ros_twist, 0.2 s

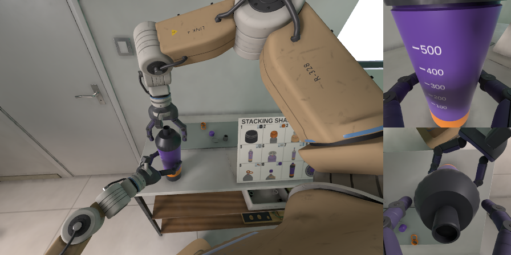R 432 -159 243, 0 -1 -100, 55 83 -1, 107, tips 0 -62 146, 0 61 147. L 430 -152 134, 40 -88 -24, -91 -41 0, 77, tips 0 49 146, 0 -44 147. Base. Head -33 39. Camera 93 -47 576, 65 -42 -63, -54 -84 0

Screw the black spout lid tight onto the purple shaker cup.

right_twist: {linear: {x: 0.000, y: 0.003, z: 0.004}, angular: {x: 0.00, y: 0.00, z: 1.85}}
right_gripper: {position: 0.107}
right_thumb: {thumb_x: 0.000, thumb_y: 0.000, thumb_z: 0.000}
right_index: {index_x: 0.000, index_y: 0.000, index_z: 0.000}
left_twist: {linear: {x: 0.000, y: 0.000, z: 0.000}, angular: {x: 0.00, y: 0.00, z: 0.00}}
left_gripper: {position: 0.062}
left_thumb: {thumb_x: 0.000, thumb_y: 0.000, thumb_z: 0.000}
left_index: {index_x: 0.000, index_y: 0.000, index_z: 0.000}
cmd_vel: {linear: {x: 0.000, y: 0.000}, angular: {z: 0.00}}
head: {pan: 0.00, tilt: 0.00}
